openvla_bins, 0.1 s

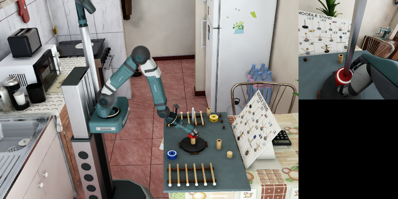R 258 203 1798, 43 54 73, 70 31 -64, 34, tips 15 13 124, 15 79 125, 6 44 63. Base. Camera 1192, -8 -87 -50

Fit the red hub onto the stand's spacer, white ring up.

128 128 128 128 128 128 50 128 124 129 127 132 129 128 128 128 128 128 128
